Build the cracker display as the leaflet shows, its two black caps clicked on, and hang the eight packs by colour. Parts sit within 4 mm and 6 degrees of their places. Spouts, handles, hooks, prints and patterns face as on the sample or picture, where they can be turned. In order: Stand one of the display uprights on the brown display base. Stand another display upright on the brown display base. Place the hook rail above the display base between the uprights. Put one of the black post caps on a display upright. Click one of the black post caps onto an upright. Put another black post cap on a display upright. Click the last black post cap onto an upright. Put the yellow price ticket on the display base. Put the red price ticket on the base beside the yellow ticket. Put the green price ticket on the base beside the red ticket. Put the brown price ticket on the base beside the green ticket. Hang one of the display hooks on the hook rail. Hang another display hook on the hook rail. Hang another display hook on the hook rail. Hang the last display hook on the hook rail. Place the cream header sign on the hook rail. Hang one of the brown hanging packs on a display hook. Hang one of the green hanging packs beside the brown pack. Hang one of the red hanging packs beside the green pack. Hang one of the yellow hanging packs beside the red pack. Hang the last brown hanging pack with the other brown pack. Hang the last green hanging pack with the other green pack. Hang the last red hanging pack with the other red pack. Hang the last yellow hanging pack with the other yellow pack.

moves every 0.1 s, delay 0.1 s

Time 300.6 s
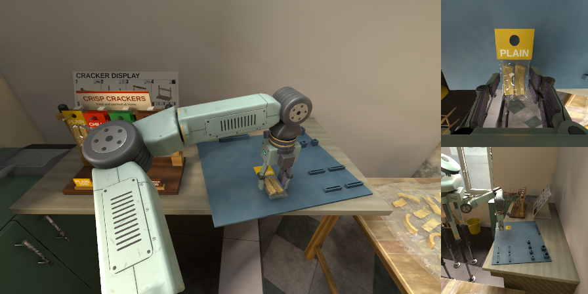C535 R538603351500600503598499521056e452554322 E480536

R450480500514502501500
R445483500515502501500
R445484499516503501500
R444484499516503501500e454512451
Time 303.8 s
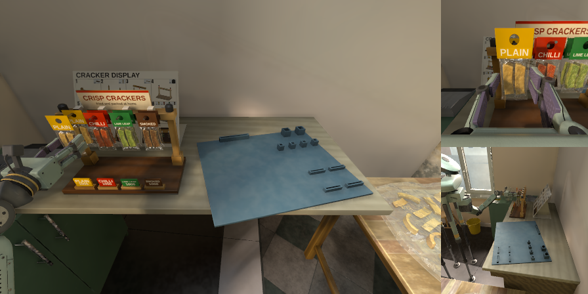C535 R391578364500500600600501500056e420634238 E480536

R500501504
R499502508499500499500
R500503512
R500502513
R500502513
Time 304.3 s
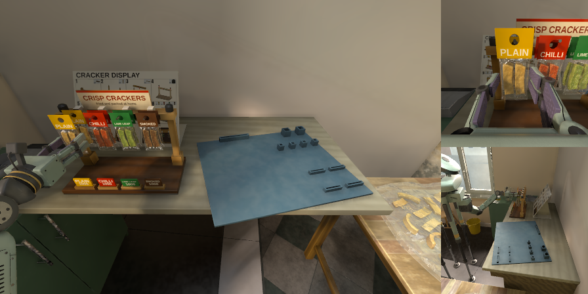C535 R391578367500501600600500500056e420633239 E480536

R499502511
R500502509
R500503506
R500502503
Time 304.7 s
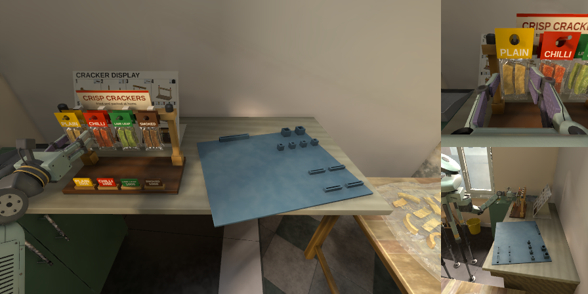C535 R391579371500501600600500500056e419632243 E480536

hold
hold
R500500500500500500505
hold
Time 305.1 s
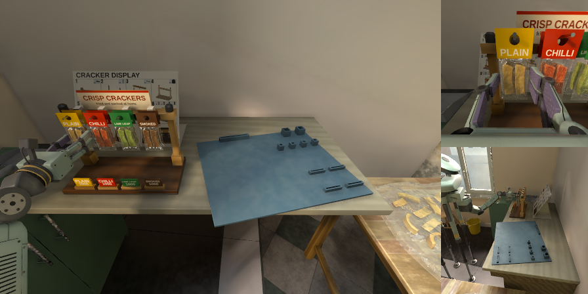C535 R391580372500501600600500500056e419632243 E480536

hold
hold
hold
hold
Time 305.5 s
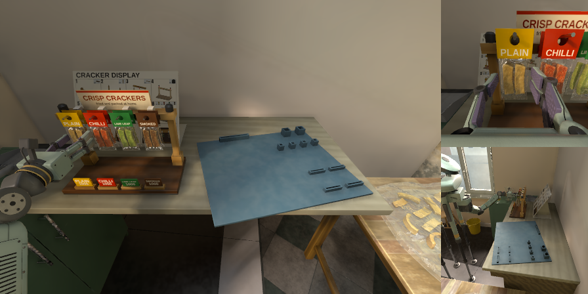C535 R391580372500501600600500500062e419632243 E480536

R500500493
R500499486
R500498476
R500496469500500500540
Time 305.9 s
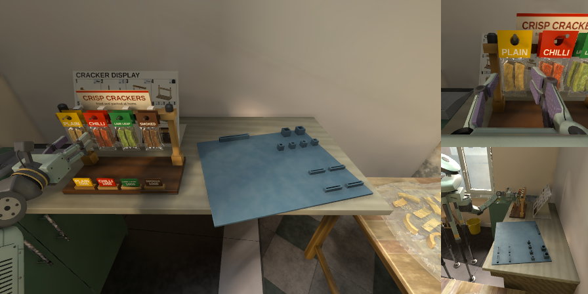C535 R391580368500501600600500500062e419633241 E480536

R499491463500500500540
R500486460500500500540
R501486464500500500540
R500488470500501500540
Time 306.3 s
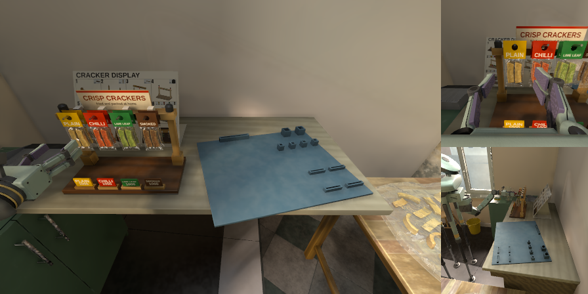C535 R391575353500500600600500500079e422635232 E480536

R500492479500501500537
R500495486
R500498494
hold
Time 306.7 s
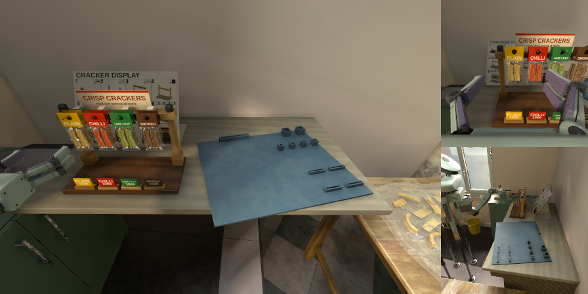C535 R391572344500500600600500500114e423635227 E480536

hold
R500500500
hold
hold
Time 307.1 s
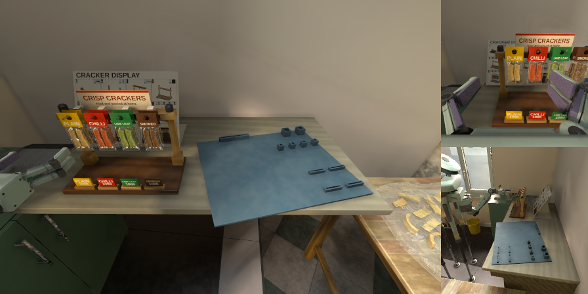C535 R391572344500500600600500500120e423635227 E480536

hold
hold
hold
hold
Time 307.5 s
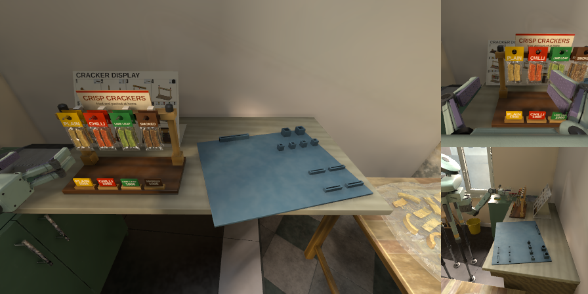C535 R391572344500500600600500500120e423635227 E480536

done
